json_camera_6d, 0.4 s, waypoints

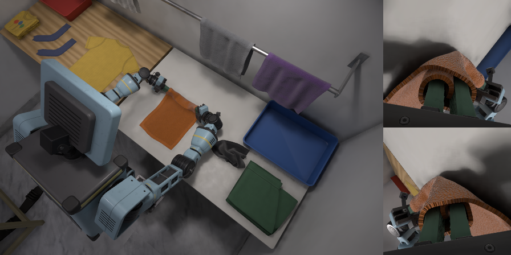R 19 -118 1355, -53 -43 73, 14 81 58, 8. L -128 -223 1403, 80 50 33, 54 -34 -77, 8. Base. Camera 1267, -5 -35 -94
{"right": {"position": [0.019, -0.118, 1.355], "rotation": [0.833, -0.410, 0.371, 0.139, 0.805, 0.576], "gripper": 0.008}, "left": {"position": [-0.128, -0.223, 1.403], "rotation": [0.274, -0.795, 0.542, 0.536, -0.342, -0.772], "gripper": 0.008}, "base": [0.000, 0.000, 0.000]}

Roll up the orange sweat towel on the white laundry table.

{"right": {"position": [0.030, -0.110, 1.341], "rotation": [0.834, -0.409, 0.371, 0.139, 0.805, 0.576], "gripper": 0.009}, "left": {"position": [-0.144, -0.234, 1.397], "rotation": [0.273, -0.795, 0.542, 0.536, -0.342, -0.772], "gripper": 0.009}, "base": [0.000, 0.000, 0.000]}
